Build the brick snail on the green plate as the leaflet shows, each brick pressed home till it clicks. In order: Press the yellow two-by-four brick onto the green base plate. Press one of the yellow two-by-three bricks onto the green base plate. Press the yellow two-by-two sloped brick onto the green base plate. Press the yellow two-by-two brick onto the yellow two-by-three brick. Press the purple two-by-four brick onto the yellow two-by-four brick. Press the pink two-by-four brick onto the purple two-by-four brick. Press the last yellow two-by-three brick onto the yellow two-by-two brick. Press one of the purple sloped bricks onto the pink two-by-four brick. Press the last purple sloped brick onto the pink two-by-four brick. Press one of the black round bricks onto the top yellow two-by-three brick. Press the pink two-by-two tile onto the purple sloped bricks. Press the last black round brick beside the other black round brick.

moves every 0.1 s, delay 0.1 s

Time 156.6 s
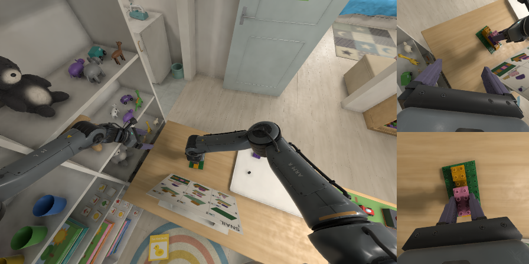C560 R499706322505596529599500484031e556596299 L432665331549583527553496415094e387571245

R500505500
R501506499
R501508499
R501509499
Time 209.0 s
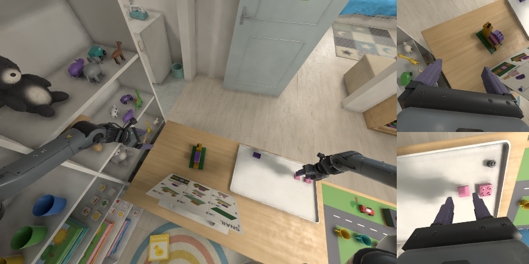C560 R659708293500600499596500473045e647577251 L431664331549583527553496415094e387571245

hold
R500500500
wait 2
R500508500500501500500
R500516500500502500500
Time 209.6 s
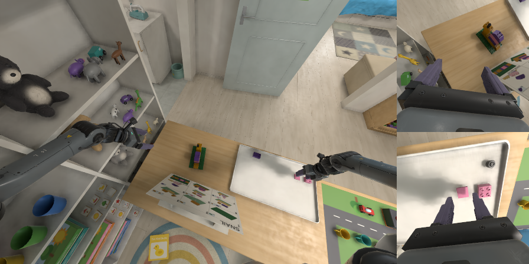C560 R660709293500600500596500472045e647578252 L432664331549583527553496415094e387571245

R499520499
R499520500
R500517500
R500512500e494507509
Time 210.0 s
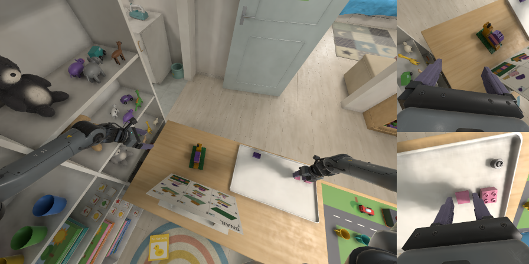C560 R659718293500600499596500471045e644583256 L431664331549583527553496415094e387571244

R500506499
R500502501
hold
hold
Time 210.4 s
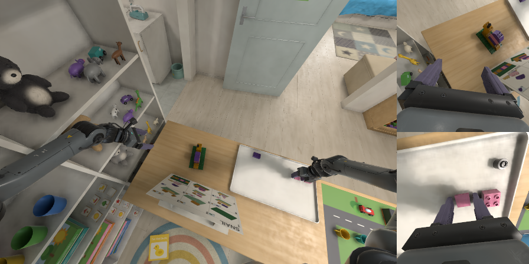C560 R660720293500600499596500471045e643585258 L432665331549583527553496415094e387571245

R500500500501500500460
R500500500500500500460
R500500499500500500460
R500500501500500500460
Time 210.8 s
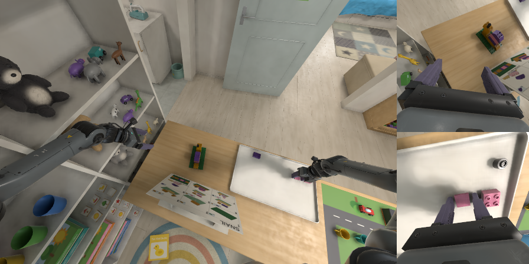C560 R659720293500600500596500471031e643584258 L432665331549583527553496415094e387571245

R500500500500500500469
hold
hold
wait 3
R500487500
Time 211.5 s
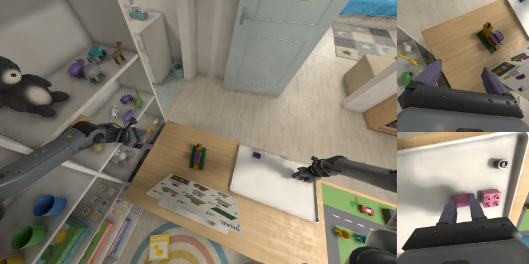C560 R659720293500600500596500471031e643584258 L432665331549583527553496415094e387571245

R498474500
R487466503
R470466505
R454470509499499500500
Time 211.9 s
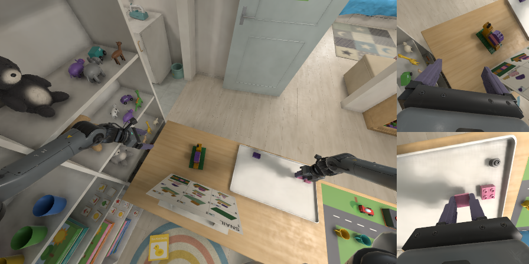C560 R655708293500600500596500471031e648575250 L432665331549583527553496415094e387571245

R444477511499498500500
R438482512
R437485511500499501500
R437488512500498501500
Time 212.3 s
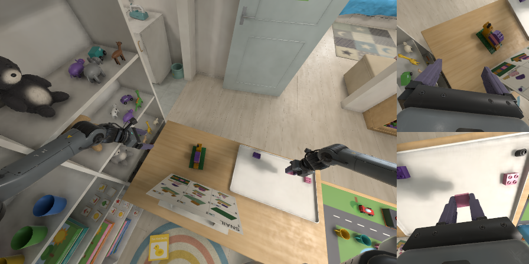C560 R631698298500600500596500473031e648574251 L432665331549583527553496415094e387571245

R437490512
R436491512500499500500
R436491511500498500500e481507534
R437492511e476507538
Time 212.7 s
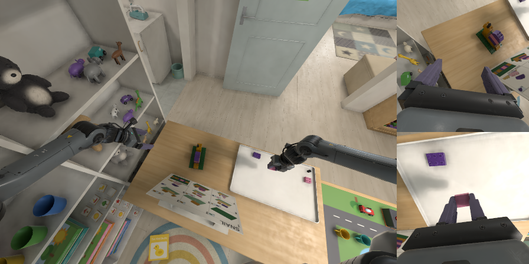C560 R603694303500600500597500475031e641578263 L432665331549583527553496415094e387571245

R437493513500499500500e473509538
R437495511499498500500
R436495511
R436495512500499500500
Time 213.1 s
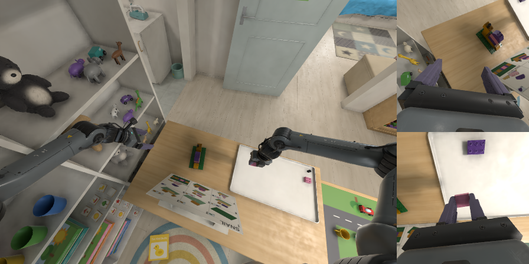C560 R575691307500600500598500478031e627582280 L432665331549583527553496415094e387571245

R437496512500498500500
R436497512
R436498512500499500500
R436498511501498500500e445506526
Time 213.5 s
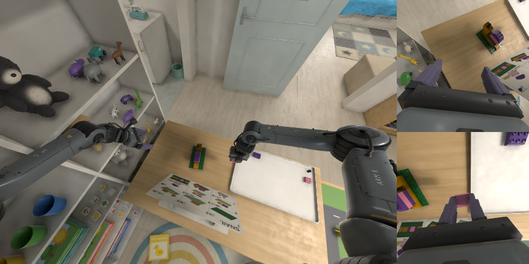C560 R547689312500600499598500480031e606587294 L432665331549583527553496415094e387571245

R437499511e442504522
R437500512500499500500
R438502511500499500500
R444504510
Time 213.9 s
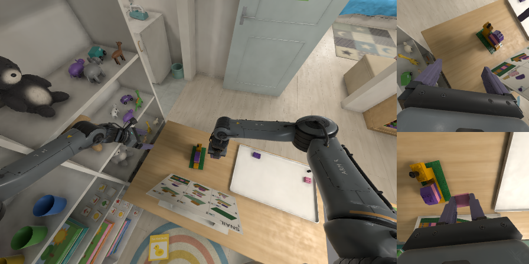C560 R519689317500600500598500482031e580590301 L432665331549583527553496415094e387571245

R452506508500499501500
R466507506
R480507504501499500500
R491506502
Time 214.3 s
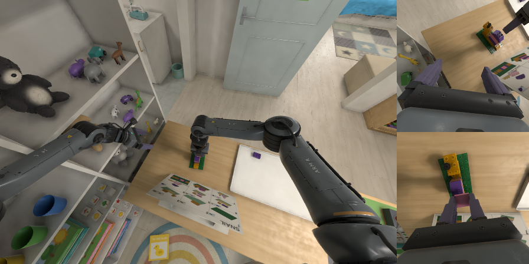C560 R500692320500600499599500483031e563592301 L431665331549583527553496415094e387571245

R496503501
hold
hold
hold
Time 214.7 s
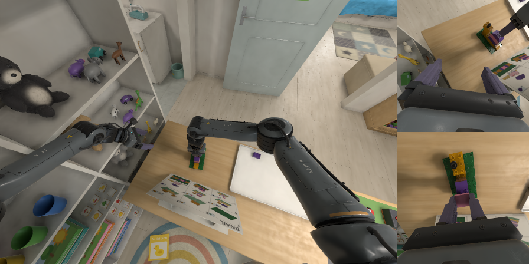C560 R499693321500600500599500484031e562593301 L432665331549583527553496415094e387571245

R501504500
R501508501
R500509500
R499509500
R500508500
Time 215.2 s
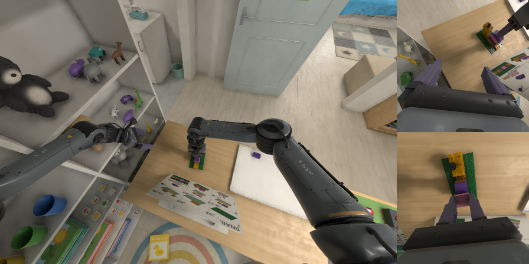C560 R499696321500600500599500484031e561595300 L432665331549583527553496415094e387571245

R500506500
R500503500
R500502500
hold
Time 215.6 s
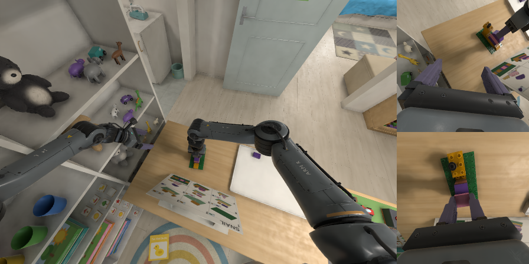C560 R499698321500600500599500484031e560596300 L431665331549583527553496415094e387571245

hold
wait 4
R500501500
R501502500
R501503499
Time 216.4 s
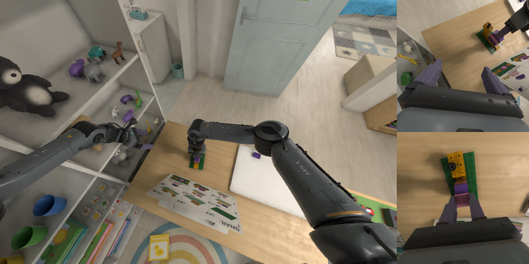C560 R499699321500600500599500484031e560596299 L432665331549583527553496415094e387571245

R500503500
R500503500
R500504500
R500506500
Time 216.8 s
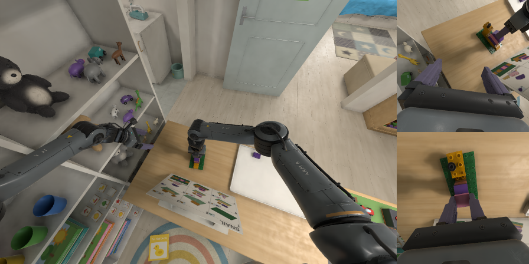C560 R499700321500600500599500484031e560596299 L432665331549583527553496415094e387571245

R500507499
R500506499
R500506499
R501507499
R501508498
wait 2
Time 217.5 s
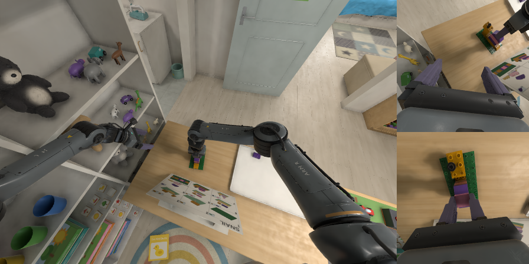C560 R499700321500600500599500484031e560597299 L432665332549583527553497415094e387571245

R500500499
R500500500500500500510
hold
hold
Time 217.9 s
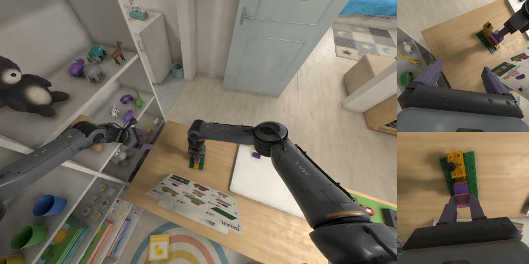C560 R499700321500600500599500484031e560597299 L432665331549583527553496415094e387571245

hold
hold
hold
R501488500500501500488
R505477499
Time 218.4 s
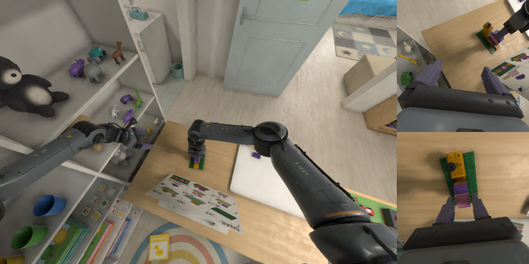C560 R499700321500600500599500484041e561596300 L431665331549583527553496415094e387571245

R523479498501503500500
R543487496502506500500
R558493493502508499500
R563496493503509499500
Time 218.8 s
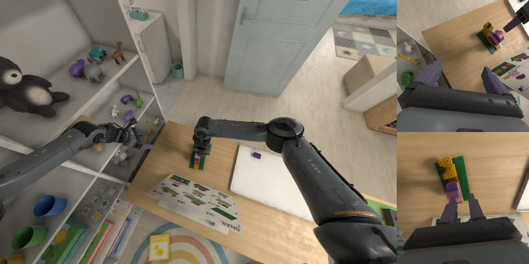C560 R512692320500600502597500477029e580592300 L432665331549583527553496415094e387571244

R563499493503510499500
R564500493503510499500e557491484
R564500493504510498500
R565500494504511498500
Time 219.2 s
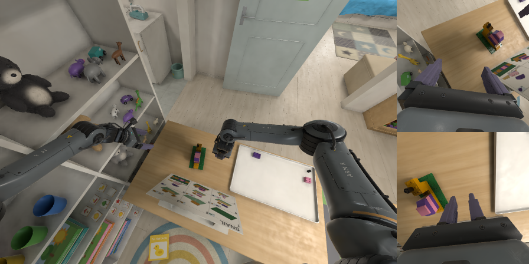C560 R537691317502600507593500465029e599590296 L432665331549583527553496415094e387571245

R565502493503511498500
R565502493503511498500
R564502493503512498500
R564502493503512497500
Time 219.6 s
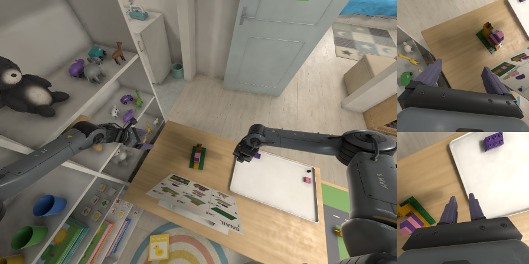C560 R569691314507599512585500447029e626585280 L432665331549583527553496415094e387571245

R564502493504511497500
R565503493504512497500
R565504492503512497500
R565504493503512497500
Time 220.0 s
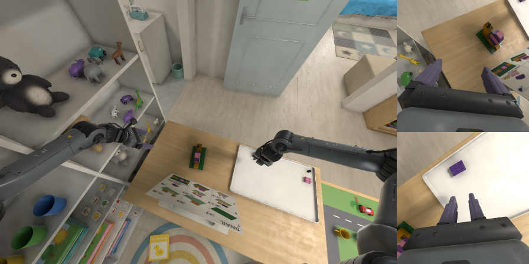C560 R597693311514598515574500433029e640580265 L432665331549583527553496415094e387571245

R564504493503511497500
R565504492503511497500
R565505492503511497500
R564506493503511496500
